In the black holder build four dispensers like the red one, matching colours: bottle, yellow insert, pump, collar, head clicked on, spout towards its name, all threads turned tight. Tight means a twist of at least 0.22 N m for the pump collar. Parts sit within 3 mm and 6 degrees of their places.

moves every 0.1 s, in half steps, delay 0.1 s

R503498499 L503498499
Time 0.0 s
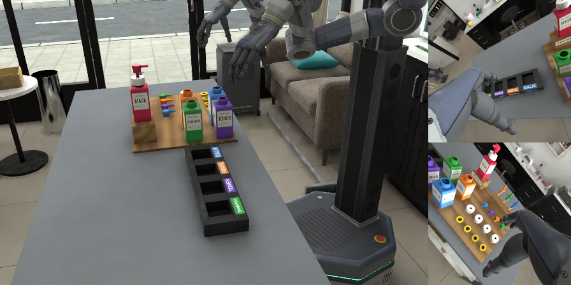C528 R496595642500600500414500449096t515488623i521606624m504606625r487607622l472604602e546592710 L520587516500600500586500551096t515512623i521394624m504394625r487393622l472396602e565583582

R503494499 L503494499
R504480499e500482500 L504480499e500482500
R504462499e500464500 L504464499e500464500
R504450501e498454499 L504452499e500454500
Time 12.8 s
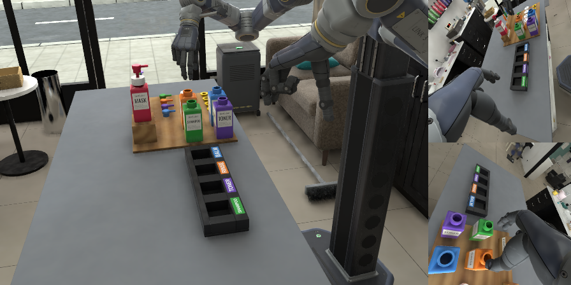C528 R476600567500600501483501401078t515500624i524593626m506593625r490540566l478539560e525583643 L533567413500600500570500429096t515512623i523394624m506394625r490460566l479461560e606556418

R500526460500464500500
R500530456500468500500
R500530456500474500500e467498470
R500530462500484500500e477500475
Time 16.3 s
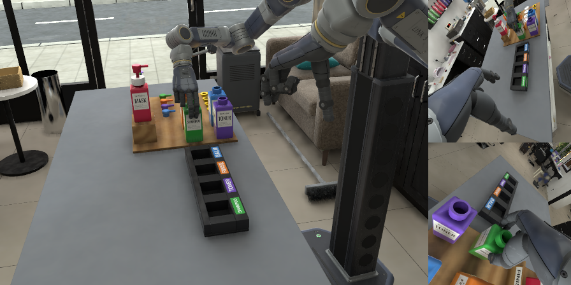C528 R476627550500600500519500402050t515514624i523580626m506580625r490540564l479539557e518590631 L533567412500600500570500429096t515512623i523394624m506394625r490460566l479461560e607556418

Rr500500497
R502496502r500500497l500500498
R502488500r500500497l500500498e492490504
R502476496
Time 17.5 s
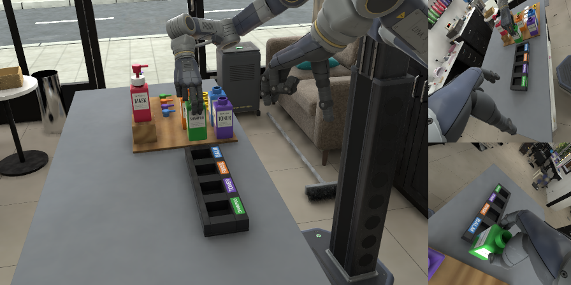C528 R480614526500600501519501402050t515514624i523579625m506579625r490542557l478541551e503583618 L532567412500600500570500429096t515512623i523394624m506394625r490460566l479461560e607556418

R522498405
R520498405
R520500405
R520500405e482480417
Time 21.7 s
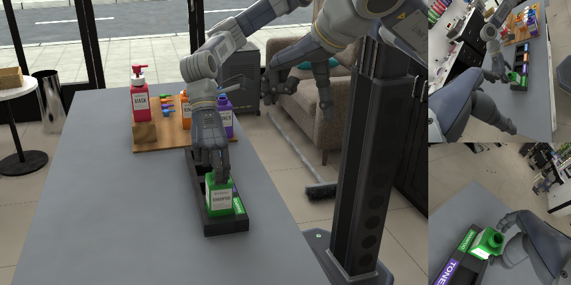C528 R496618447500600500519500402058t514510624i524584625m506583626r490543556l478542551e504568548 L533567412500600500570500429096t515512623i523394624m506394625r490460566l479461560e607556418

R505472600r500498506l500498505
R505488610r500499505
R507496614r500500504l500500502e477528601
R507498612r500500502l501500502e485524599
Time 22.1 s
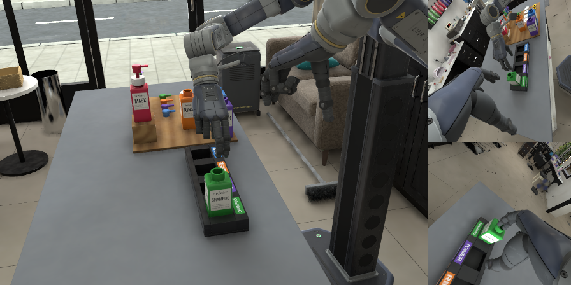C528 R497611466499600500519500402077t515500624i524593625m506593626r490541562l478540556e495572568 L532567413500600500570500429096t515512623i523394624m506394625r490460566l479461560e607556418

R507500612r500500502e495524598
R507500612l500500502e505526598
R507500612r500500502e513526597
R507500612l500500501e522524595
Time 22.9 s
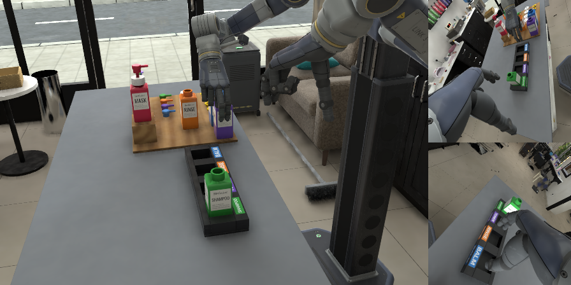C528 R499610514499600500519500402078t515500624i524593625m506593626r490541566l478540559e501582613 L533567412500600500570500429096t515512623i523394624m506394625r490460566l479461560e607556418

R505500612e562514585
R505500610e568512579
R505502598e567508565
R504502584e562506553
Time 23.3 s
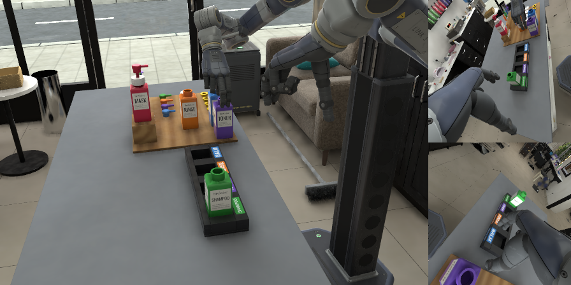C528 R500610538499600500519500402078t515500624i524593625m506593626r490541566l478540559e515586632 L533567412500600500570500429096t515512623i523394624m506394625r490460566l479461560e607556418

R503506566
R502510550
R502510532
R503508520
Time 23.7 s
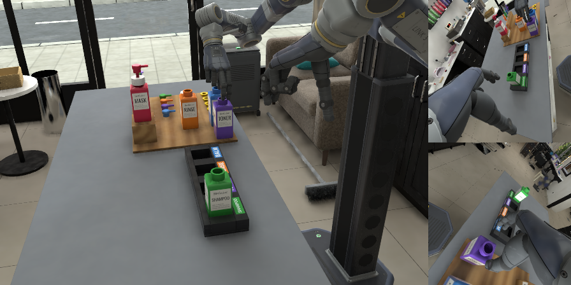C528 R500612553500600500519500402078t515500624i524593625m506593626r490541566l478540559e527588641 L533567413500600500570500429096t515512623i523394624m506394625r490460566l479461560e607556418

R502504510
R500500504500502500500
R500500502
hold
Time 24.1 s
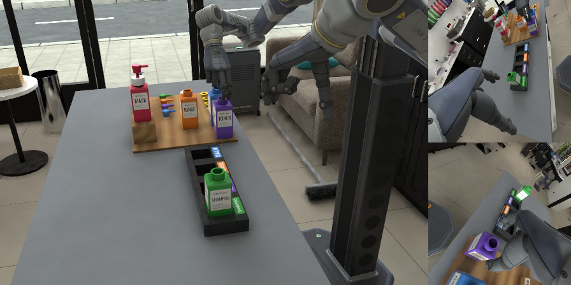C528 R500613555500600500519500402078t515500624i524593625m506593626r490541566l478540559e529588642 L533567412500600500570500429096t515512623i523394624m506394625r490460566l479461560e606556418

R502502502t500505500i500496500m500496500
R502516502t500506500m500495500
R500532502t500506500i500496500m500495500
R502544500t500506500i500495500m500495500
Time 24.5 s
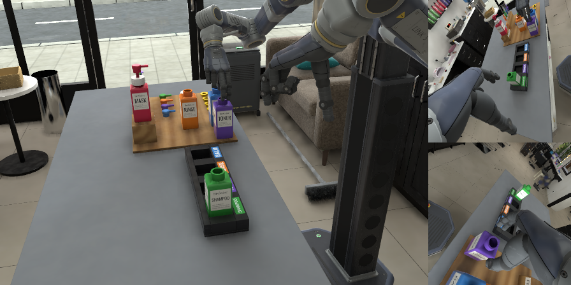C528 R500614555500600500519500402071t515504624i523590625m506590626r490541566l478540559e530589642 L533567412500600500570500429096t515512623i523394624m506394625r490460566l479461560e606556418

R502550502t500505500m500495500
R502542502t500505500i500495500m500495500
R500530502t500505500i500495500m500495500
R500518502t500504500i500495500m500495500
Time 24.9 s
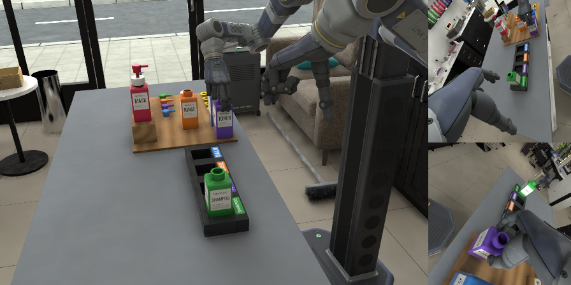C528 R500624555500600500519500402059t515510624i523585625m506584626r490541566l478540559e535593640 L533567412500600500570500429096t515512623i523394624m506394625r490460566l479461560e606556418

R502508502t500504500i500495500m500495500e498498504
Rt500501500i501500500m500499500e496496504
Rt500509500i500497500m500496499r500500499
Rt501518498i499492499m500492498r500500497l500500498
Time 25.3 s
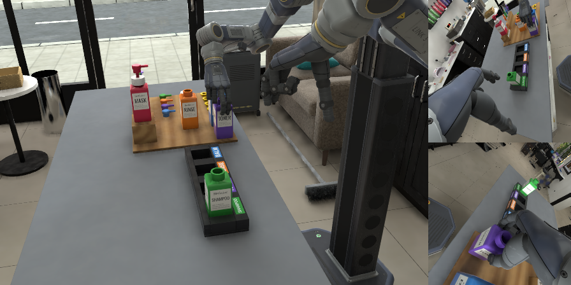C528 R500627555500600500519500402053t515512624i524581626m506580626r490541566l478540559e536593641 L533567412500600500570500429096t515512623i523394624m506394625r490460566l479461560e606556418

Rt502524496i499489499m500489497l501500497
Rr500500497
Rt502524495i499487498m499487497r500500497l501501498
Rl500500498
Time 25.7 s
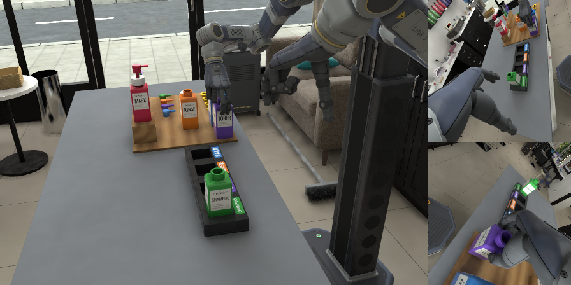C528 R500627555500600500519500402050t515514624i524580625m507580625r490541563l479540556e536593641 L533567412500600500570500429096t515512623i523394624m506394625r490460566l479461560e606556418

Rr500500497l500500498
hold
Rr500500497l500501498
R502498500
R500488498
R500476494m500488497r499501498l500501498
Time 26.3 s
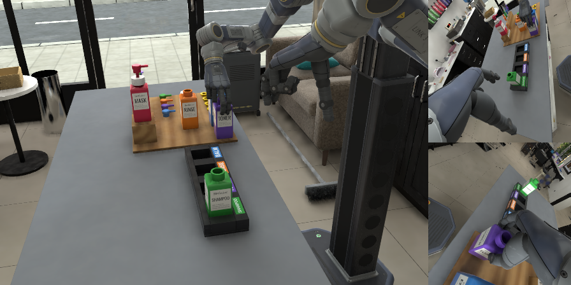C528 R500627555500600500519500402050t515514624i524580625m506579625r491541558l479541553e536593641 L533567412500600500570500429096t515512623i523394624m506394625r490460566l479461560e606556418

R499464478
R498458458
R495460434r500502499
R494464416
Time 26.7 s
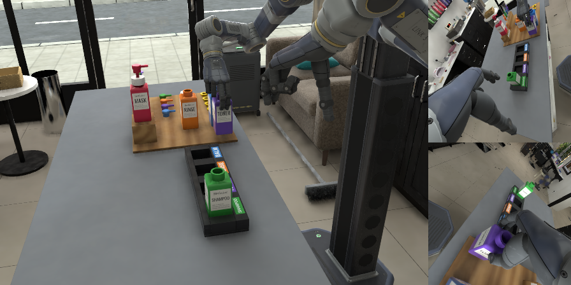C528 R500620550500600500519500402050t515514624i524580625m506579625r490541556l478542551e528592638 L533567413500600500570500429096t515512623i523394624m506394625r490460566l479461560e606556418

R493472404e413478434
R493482400e419476428
R493492400e432478419
R493498402
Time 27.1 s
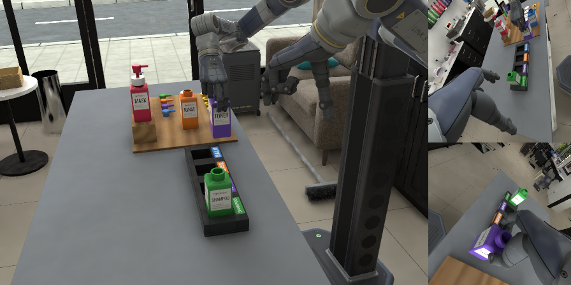C528 R498614529500600501519501402050t515514624i524580625m506579625r490543556l478542551e510587624 L532567412500600500570500429096t515512623i523394624m506394625r490460566l479461560e606556418

R493500402498498500500
R491500399
R491500399
R491500401500498502500e472472409
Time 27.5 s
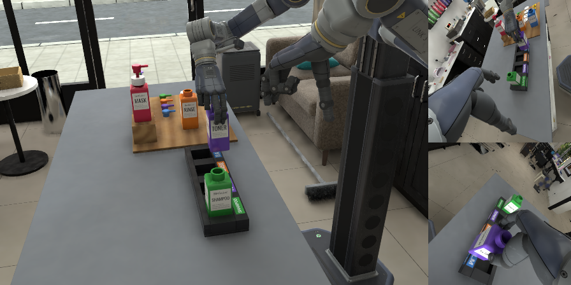C528 R496613507501600501520500402050t515514624i524580625m506579625r490543556l478542551e499583605 L533567412500600500570500429096t515512623i523394624m506394625r490460566l479461560e607556418

R491504401e478470409
R491504403e488474409
R492506414e498480418
R491506428e503482428
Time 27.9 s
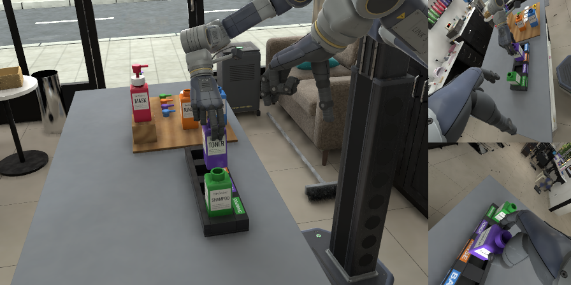C528 R494614484501600501521501402050t515514624i524580625m506579625r490543556l478542551e494577584 L533567412500600500570500429096t515512623i523394624m506394625r490460566l479461560e607556418

R493510444e507488444
R494508458e508492456
R497506474e505494472
R499504486
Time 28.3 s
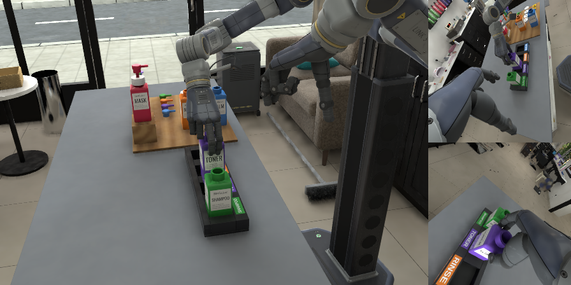C528 R492616470501600501521501402050t515514624i524580625m506579625r490543556l478542551e495574571 L533567412500600500570500429096t515512623i523394624m506394625r490460566l479461560e607556418

hold
hold
R502498502
hold
R502500502
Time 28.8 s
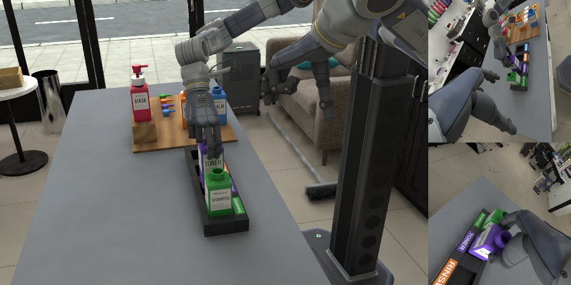C528 R492617468500600501521501402050t515514624i524580625m506579625r490543556l478542551e496574569 L533567412500600500570500429096t515512623i523394624m506394625r490460566l479461560e607556418

R500504502498500500500
R500508504
R502510504498500502500
R502514502
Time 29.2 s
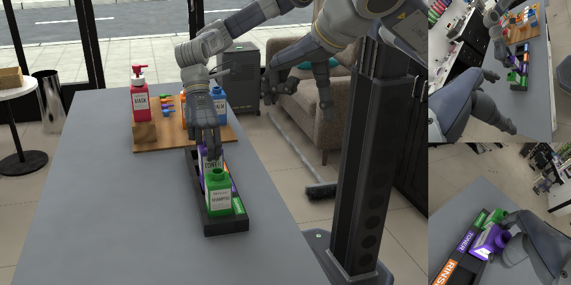C528 R492618468500600500521500402050t515514624i524580625m506579625r490543556l478542551e496574569 L533567412500600500570500429096t515512623i523394624m506394625r490460566l479461560e607556418

R502520502
R502526502
R502528502t500524496
R502526504
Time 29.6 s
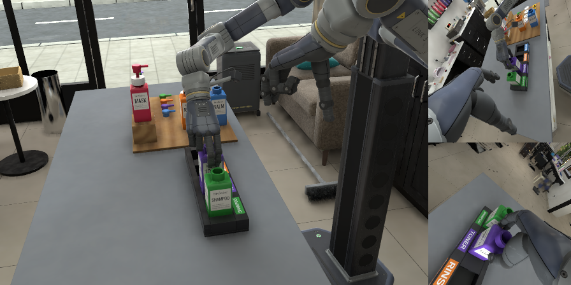C528 R492623468499600499521500402050t515514624i524580625m506579625r490543556l478542551e497577570 L533567412500600500570500429096t515512623i523394624m506394625r490460566l479461560e607556418

R502520504
R502514502
hold
hold
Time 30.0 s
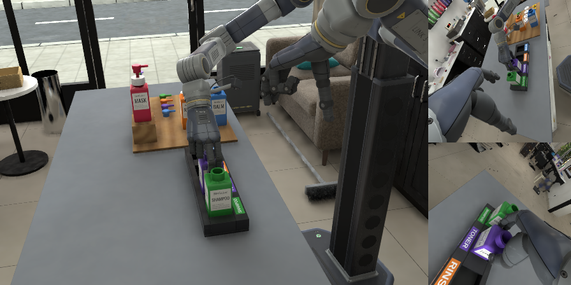C528 R492627468500600499521500402050t514514624i524579625m506579625r490543556l478542551e498579570 L533567412500600500570500429096t515512623i523394624m506394625r490460566l479461560e607556418

hold
Rt501513499i499494500m500494499
R500496502t500499500i500499500m500499500
R500484502t500499500i500501500m500501500
R502470504t500498500i500503500m500503500
R502450506t500498500i500504500m500504500
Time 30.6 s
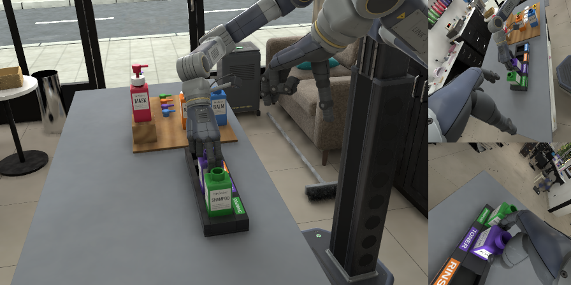C528 R492625468499600500521500402054t514511624i524580625m506581625r490543556l478542551e498578569 L532567412500600500570500429096t515512623i523394624m506394625r490460566l479461560e607556418

R499436514t500493500i500508500m500508500r500499502l500499501e484470507
R494440544t500489500i500511500m500511500r500497503l501497503e480478535
R486454579r500498506l501498505e481496565
R481474601t501495500r500499504l500499503e490512584
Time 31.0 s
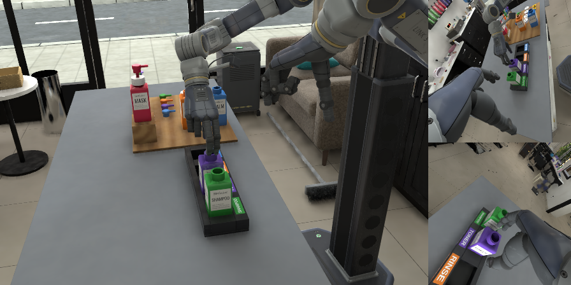C528 R491613474499600499521500402073t514503625i524591626m506591625r490541558l479539553e495574573 L533567412500600500570500429096t515512623i523394624m506394625r490460566l479461560e607556418

R481488607t501499500l500500502e498516590
R481496609502502498500r500500502l500500502
R483500609
R483500609r500500502l501500502
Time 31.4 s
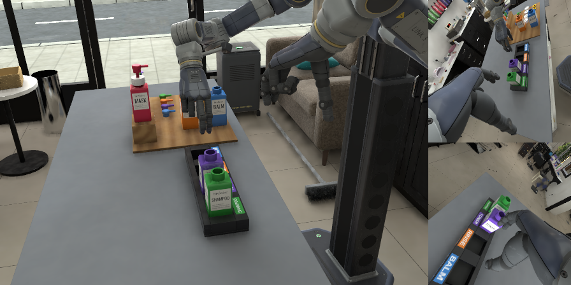C528 R486611497499600499519499402078t515500625i523593625m506593625r490540562l478539557e494578593 L532567413500600500570500429096t515512623i523394624m506394625r490460566l479461560e607556418

R481498609r500500502e526516583
R479498609500502500500r500500502l500500502e528510581
R481500609r500500502e534510578
R481500609l500500501e537510570
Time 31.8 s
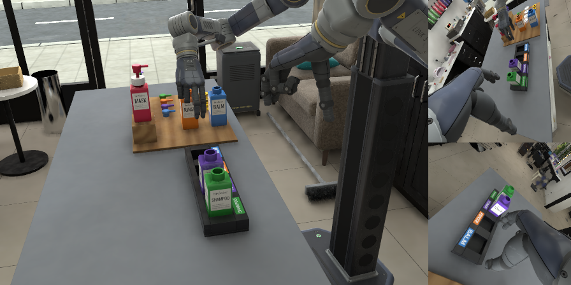C528 R482611520499600499518499402078t515500625i523593625m506593625r490540565l479539559e500582612 L533567412500600500570500429096t515512623i523394624m506394625r490460566l479461560e607556418

R481498607502502498500e539508564
R481498607e541506558
R479498607e542502554
R479500609e542500550
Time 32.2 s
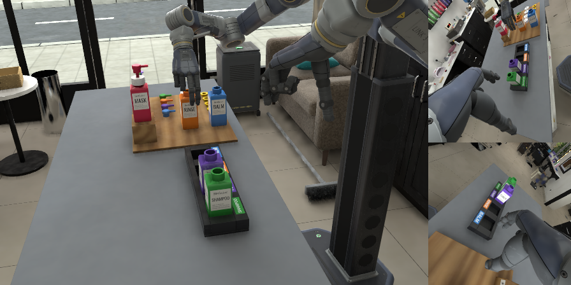C528 R477610544500600500517500402078t515500625i523593625m506593625r490540566l478539559e510584627 L533567412500600500570500429096t515512623i523394624m506394625r490460566l479461560e607556418

R481500607e540500546
R484500595e534498536
R484502581e527496527
R489508564502502500500e521498521
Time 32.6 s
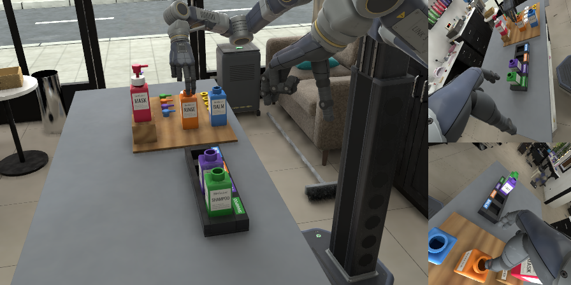C528 R473611563500600500517500402078t515500625i523593625m506593625r490540566l478539559e519584637 L533567413500600500570500429096t515512623i523394624m506394625r490460566l479461560e607556418

R492510548e515500515
R495508530e510500506
R497508518e506500502
hold
